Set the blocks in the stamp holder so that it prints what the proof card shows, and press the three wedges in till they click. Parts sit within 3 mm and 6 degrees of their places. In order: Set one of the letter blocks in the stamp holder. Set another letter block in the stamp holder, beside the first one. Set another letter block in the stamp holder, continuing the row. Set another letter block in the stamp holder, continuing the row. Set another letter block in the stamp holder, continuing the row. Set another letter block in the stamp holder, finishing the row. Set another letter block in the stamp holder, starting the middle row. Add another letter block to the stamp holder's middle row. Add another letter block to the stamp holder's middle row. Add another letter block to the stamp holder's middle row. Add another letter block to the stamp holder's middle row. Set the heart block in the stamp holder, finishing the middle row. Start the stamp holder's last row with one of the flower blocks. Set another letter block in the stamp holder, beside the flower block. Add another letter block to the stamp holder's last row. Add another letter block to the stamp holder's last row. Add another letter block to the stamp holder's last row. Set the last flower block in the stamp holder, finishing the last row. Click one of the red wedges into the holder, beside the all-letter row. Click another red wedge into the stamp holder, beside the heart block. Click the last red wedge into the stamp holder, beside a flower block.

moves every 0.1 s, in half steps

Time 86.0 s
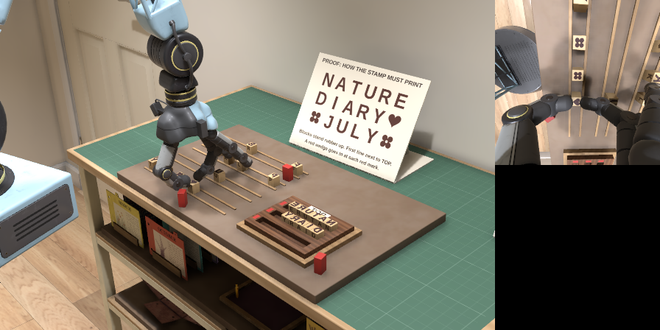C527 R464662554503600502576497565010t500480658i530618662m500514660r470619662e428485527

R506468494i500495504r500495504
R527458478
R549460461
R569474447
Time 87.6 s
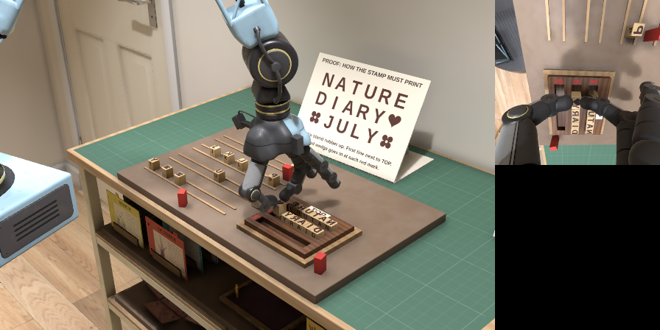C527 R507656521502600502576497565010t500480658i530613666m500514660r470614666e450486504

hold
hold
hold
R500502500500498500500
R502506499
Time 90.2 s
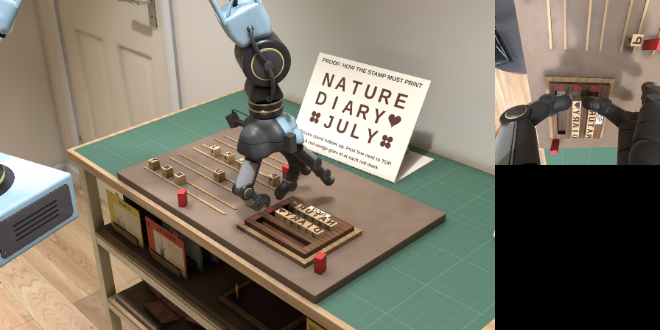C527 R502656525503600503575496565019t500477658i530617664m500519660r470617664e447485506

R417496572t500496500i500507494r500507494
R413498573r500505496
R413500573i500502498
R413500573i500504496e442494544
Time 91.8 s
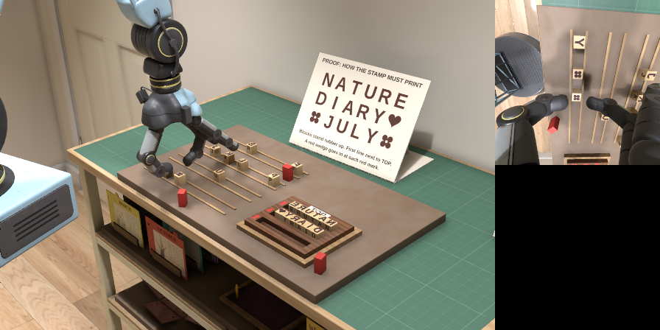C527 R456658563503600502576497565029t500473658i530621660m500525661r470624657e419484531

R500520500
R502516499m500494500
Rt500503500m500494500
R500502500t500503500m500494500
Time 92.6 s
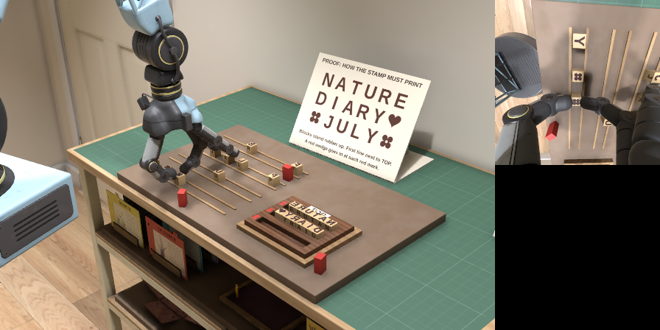C527 R456662563503600502576497565010t500480658i530620661m500514661r470624657e421486533

R500502500t500500499i500499500r500496504
Rt500502499i500499501m500497498r500495504
R500498500i500496503m500497499r500496504
R501480497i500494505r500497503
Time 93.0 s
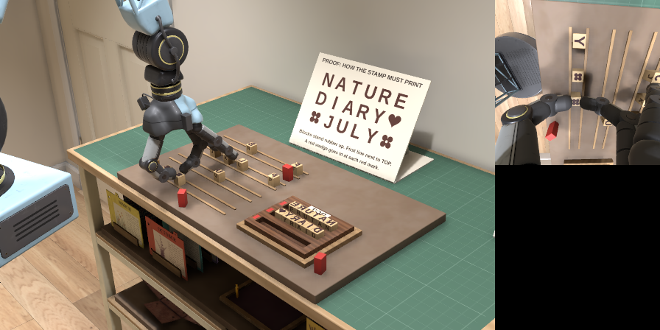C527 R456662563503600502576497565010t500479658i530620661m500513660r470620661e421486533

R508462491i500496503r500496503
R530456467i500497502r500498501
R553464440
R568480422i500498501r500498501
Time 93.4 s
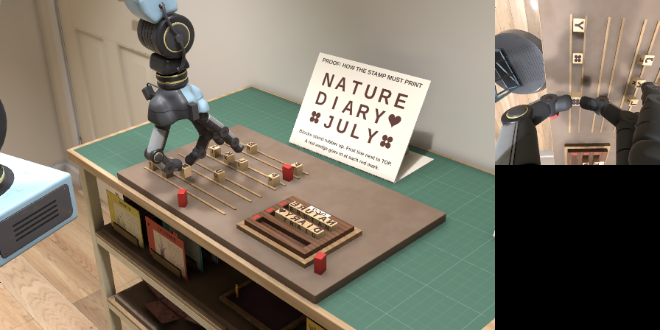C527 R462654557503600502576496565010t500480658i530614665m500513660r470616664e421481524

R574492416i500498501r500496503
R577500417
R577500417
R576500415
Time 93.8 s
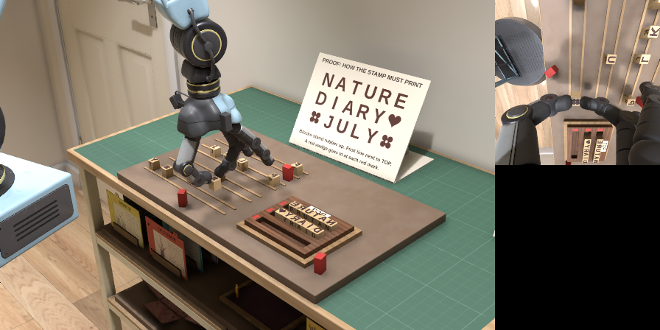C527 R476653541502600502576497565010t500480658i530612666m500513660r470613666e431480513

R575500414
R573500415
R574500416
R574500416
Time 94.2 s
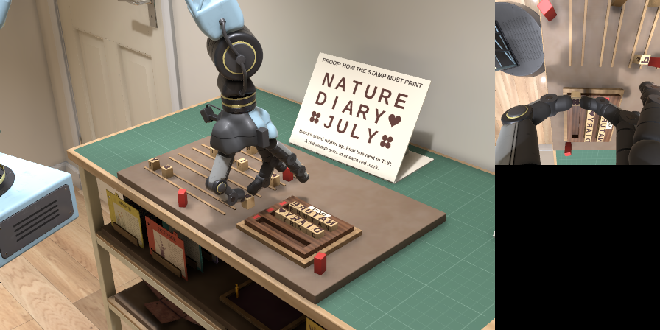C527 R492653523502600503576497565010t500480658i530612666m500513660r470613667e442481504

R576502415e542512465
R574502416e543514466
R568504422e543516466
R553510440
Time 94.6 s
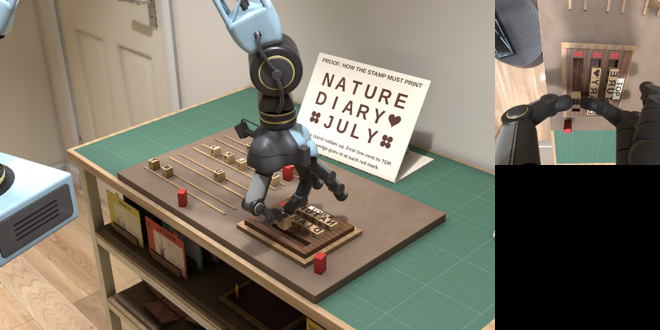C527 R510653504502600503576496565010t500480658i530612666m500513660r470613667e451484495

R535516460
R515512482
R504504495
hold
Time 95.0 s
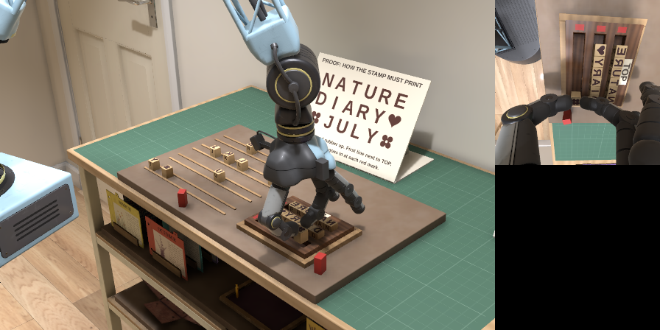C527 R515656498502600503576496565010t500480658i530612666m500513660r470613667e456487493

hold
R500502500
R502506499498498501500
R504510500
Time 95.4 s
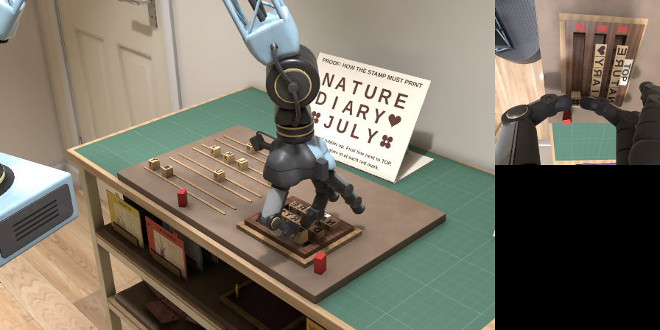C527 R515656498503600502576497565010t500480658i530612666m500513660r470613667e456487493

R503512501
R500510500
R500510500
R502510499
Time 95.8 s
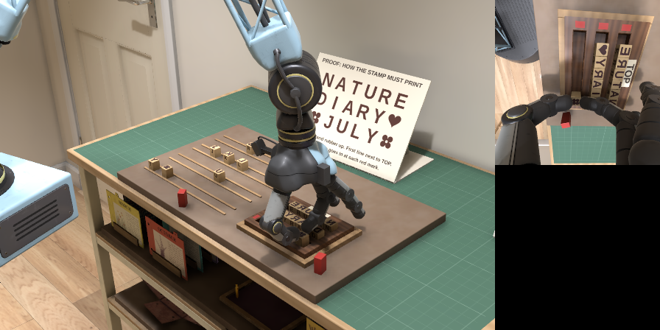C527 R516659498502600502575497566010t500480658i530612666m500513660r470613667e458489494

R502508496
R501506497
hold
R500500500
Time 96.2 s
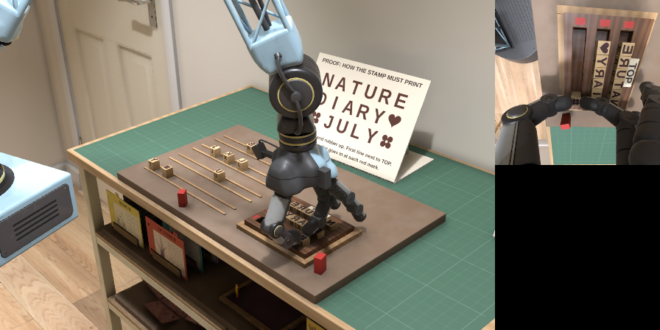C527 R516660498502600502575497566010t500480658i530612666m500513660r470613667e459489494

hold
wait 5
Rt500501500m500499499
R498500501t500499500m500501500
R498498501
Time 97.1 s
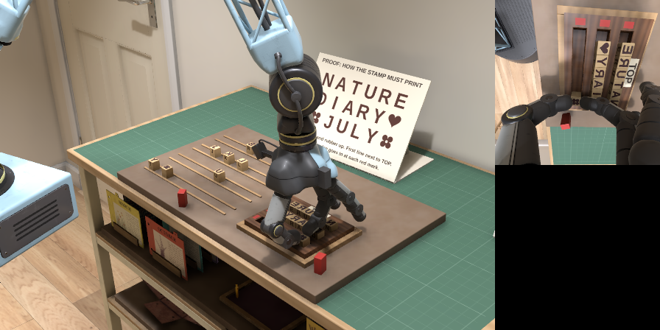C527 R516660498502600502575497566011t500479658i530612666m500514660r470613667e459489494

R499494503
R495484512t500498500i500503498m500504500r500503498
R487476530t500495500i500507495m500508500r500507495
R473480561t500492500i500509493m500510500r500509493
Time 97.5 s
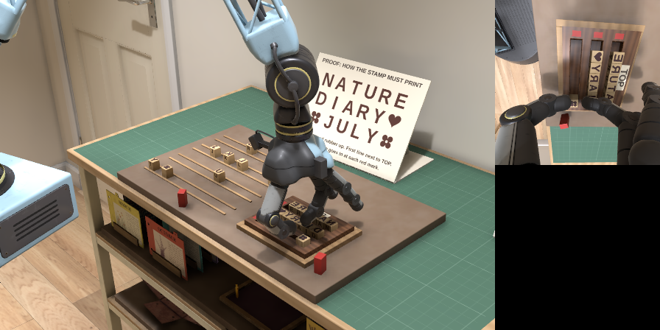C527 R514656503502600502575497566018t500477658i530616664m500519660r470617664e456487495

R460488587t500495500i500508493r500508493
R454496602t500498500i500506495r500506495
R455498604i500504497
R455500606r500502498
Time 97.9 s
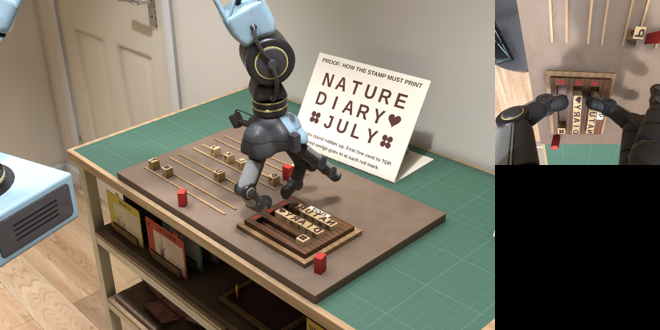C527 R506655521502600501575497566028t500473658i530624657m500524660r470624657e448486506

R455500606
R454500605
R455500604503500501500r500504496
R454500605r500505496
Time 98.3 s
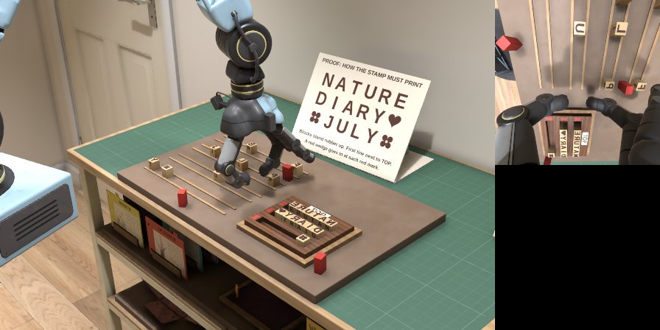C527 R494655546502600502576497565028t500473658i530624657m500524660r470621661e441486518

R454500605
R454500605r500504496
R455500606502500499500r500501499
R454500605
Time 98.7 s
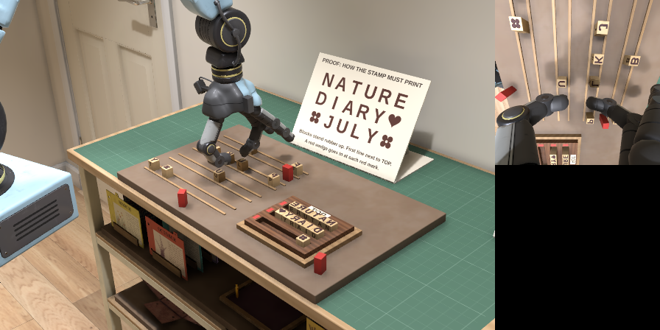C527 R484655569502600502576497565028t500473658i530624657m500524660r470625657e433489530

R454500605
R455502604
R459504597
R467512572
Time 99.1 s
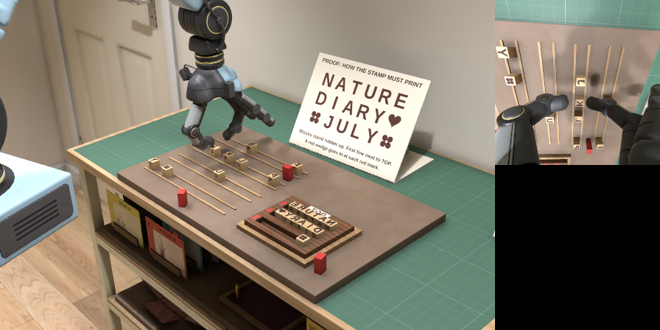C527 R476656588502600502576497565028t500473658i530624657m500524660r470625657e425492541

R478518547
R491514521
hold
hold
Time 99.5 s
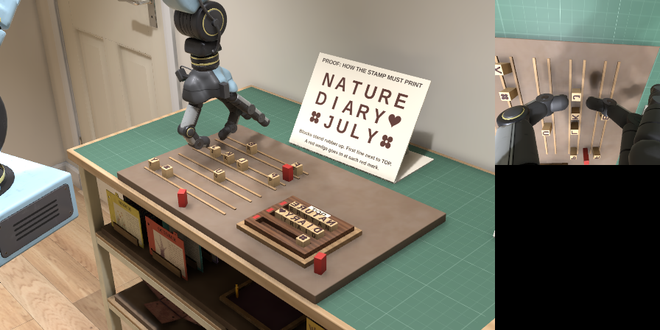C527 R473658594502600502576497565028t500473658i530624657m500524660r470625657e424495545

hold
R500510500t500502500m500498500
R498518501t500505500m500495500
R500520500
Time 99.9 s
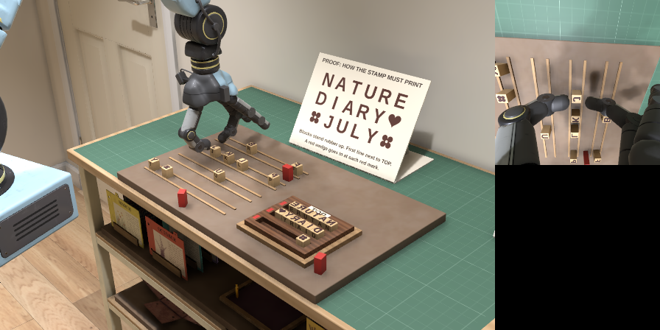C527 R473661594502600502576497565023t500476658i530624657m500522660r470625657e425496546

R500514500t500504500m500495500
R499508498t500503500m500495500
Rt500503500m500495500
R500502500t500503500m500495500
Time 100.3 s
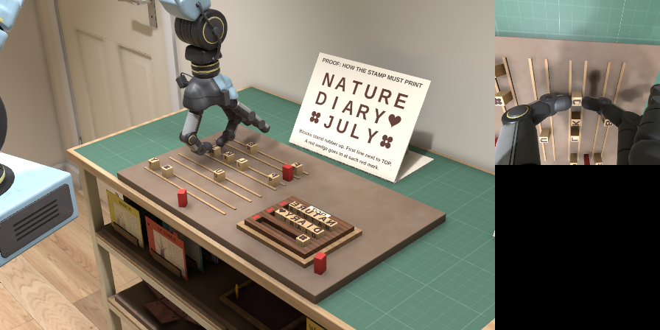C527 R473662594502600502576497565015t500479658i530624657m500517660r470625657e426497547

Rt500504500m500495500
Rt500500499m500499499
Ri500496503m500498498r500497503
Rt500500498i500494505r500495504
R500500500t500502499i500493506m500496499r500494505
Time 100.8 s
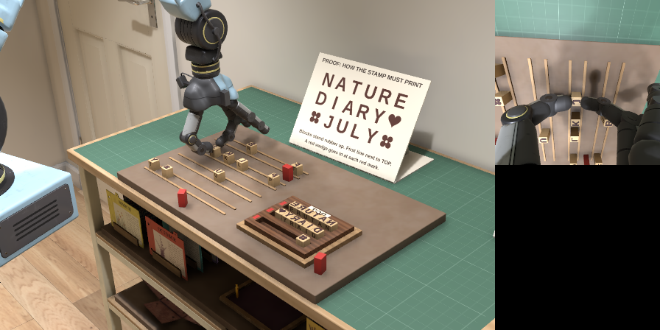C527 R473662594502600502576497565012t500479658i530620661m500515659r470621660e426497547

R500496500i500493505m500497499
R500482500i500494504r500495504
R502464495
R509450472i500498502r500495503
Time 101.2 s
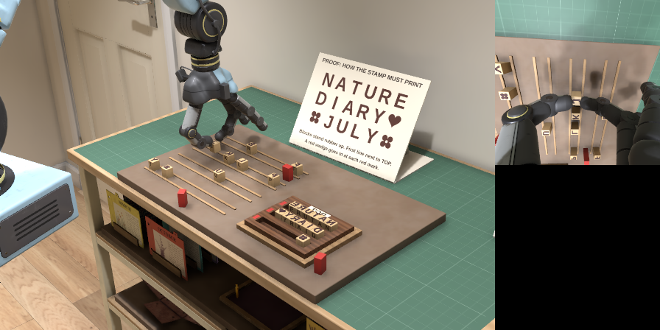C527 R473657593502600502575497565011t500480658i530613665m500514660r470616664e424495545

R522448446
R534464423r500497502
R540486408
R541498403
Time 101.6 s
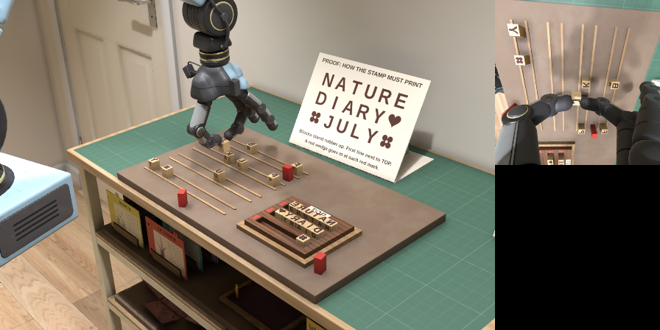C527 R480651576502600503575496565011t500480658i530613667m500514660r470613666e426488534

R543500402
R543498402e526488460
R540500401
R540500404
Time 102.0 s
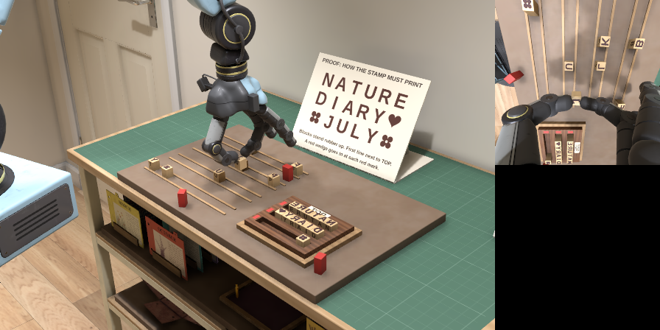C527 R489651555502600503575496566011t500480658i530613667m500514660r470612667e433485524

R541500403
R541500403
R540500401
R541500403
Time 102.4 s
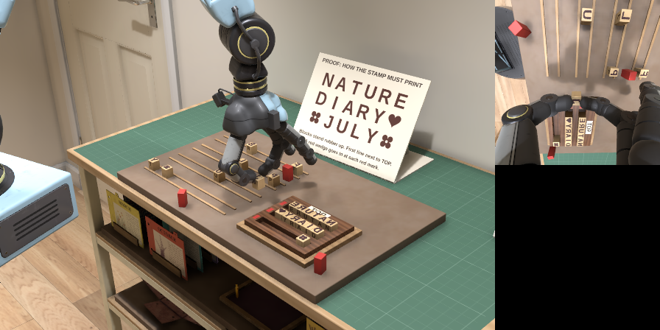C527 R498651535502600503575496566011t500480658i530613667m500514660r470612667e440483513

R541500403
R541500403497500499500
R540500401
R538504405
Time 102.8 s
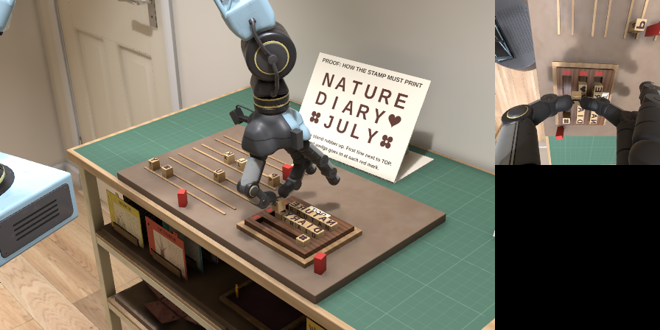C527 R507651514503600502575496566011t500480658i530613667m500514660r470612667e446483502

R537510412
R526520437
R514526464
R505518488
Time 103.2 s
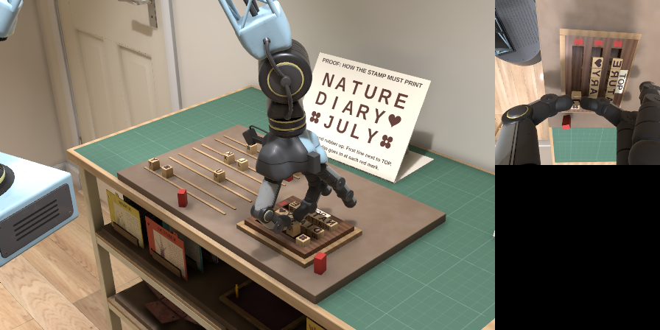C527 R512656502502600502575497566011t500480658i530613667m500514660r470612667e453486495

hold
R500500500
hold
hold
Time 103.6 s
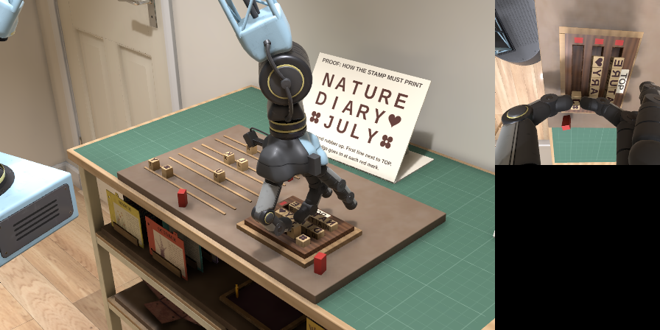C527 R513656502503600502575497566011t500480658i530613667m500514660r470612667e454486496

R502502499498500504500
R502506496496500505500
R502510496496500505500
R501512497
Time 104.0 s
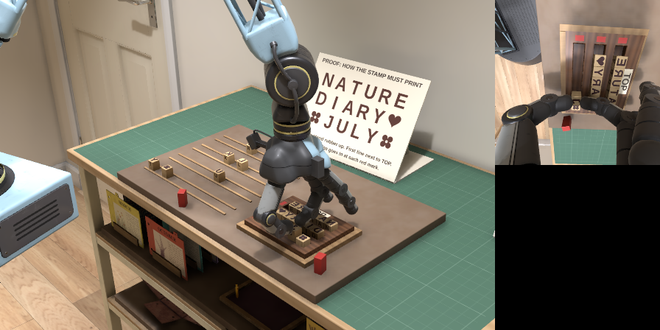C527 R513657501500600500575500566011t500480658i530613667m500514660r470612667e456488498

R502512499
R500512500
R501510497
R501506497
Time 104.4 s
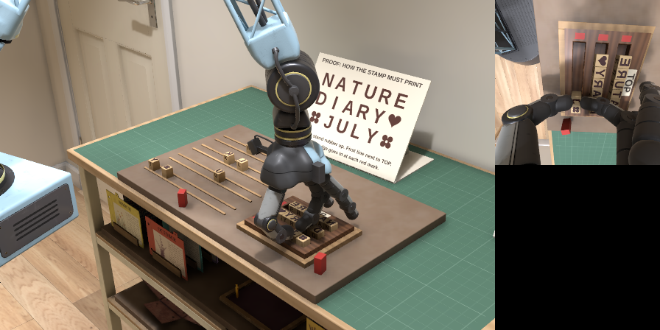C527 R513660501500600500576500566010t500480658i530613667m500514659r470612667e458489498

R501504497t500502499m500498500
hold
hold
hold
R500502500
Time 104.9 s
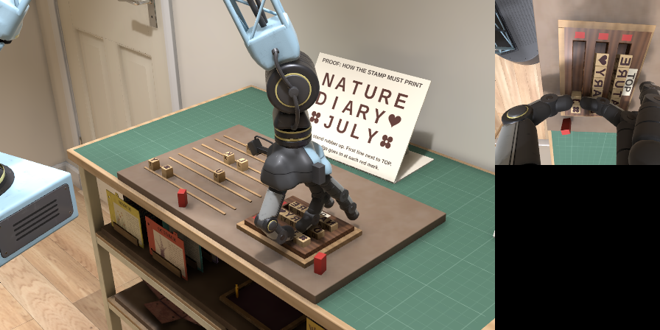C527 R513660501500600500576500566010t500480658i530613667m500514660r470612667e458489498

R500500500t500501500m500499500
Rt500499500m500501500
R498496501
R494486510t500498500m500502500
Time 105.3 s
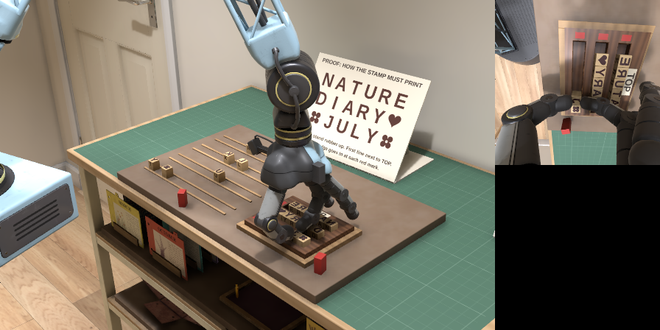C527 R513659501500600500576500566012t500479658i530613667m500514660r470612667e458489498

R486476524t500497500i500503498m500505500r500503498
R471478551502500499500t500494500i500507494m500508500r500508494
R457486575t500494500i500509493m500509500r500510493
R449496589t500496500i500508493r500509493
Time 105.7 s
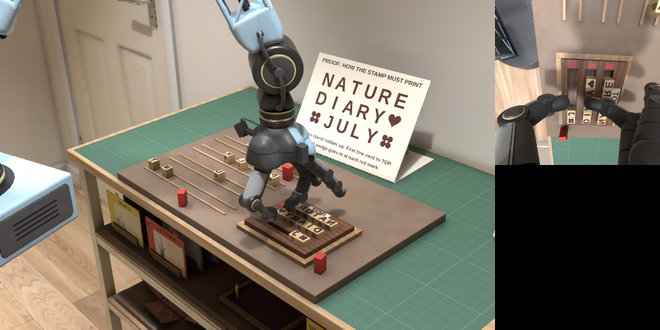C527 R506655513500600500576499565025t500474658i530620661m500522660r470620661e451486502

R447500592i500506495
R445500593502500499500r500503497
R447498592i500505496
R447498592502500499500r500501499
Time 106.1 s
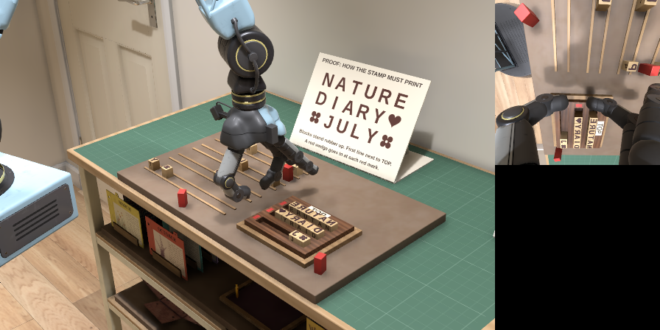C527 R494655533501600501576499565028t500473658i530623658m500524660r470621660e443485512

R448500594502500499500i500503497r500504496
R445500593
R447500592502500499500r500504496
R448502591
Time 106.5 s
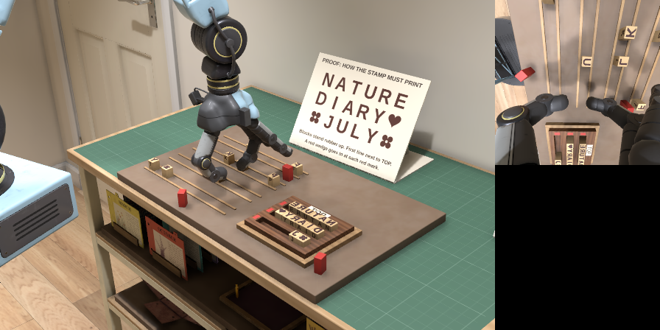C527 R483655553502600501576498565028t500473658i530625657m500525660r470622659e434485522

R452506585r500503498
R463512565502500499500
R476516539r500503497
R489512518r500501499
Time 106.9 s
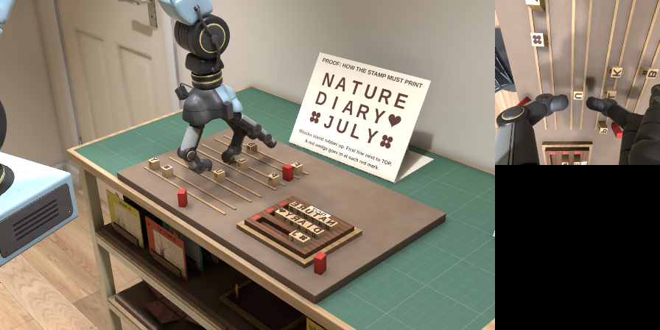C527 R476658565503600501576497565028t500473658i530625657m500525660r470624657e429487531

hold
R500500500
hold
R502502499t500502500m500499500
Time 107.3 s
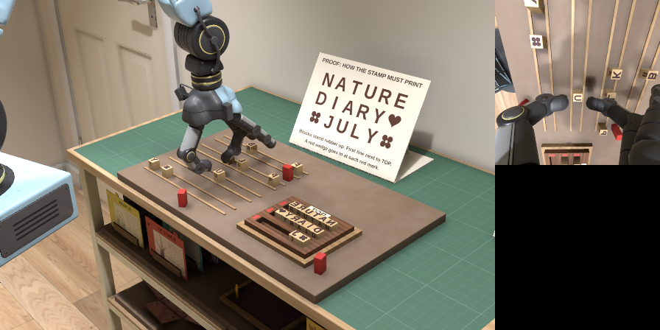C527 R476658565503600502576497565028t500473658i530625657m500525660r470624657e429488531

R503508501t500505500m500495500
R504516500
R504518500t500504500m500495500e511512512
R503516501t500503500m500495500e508510509
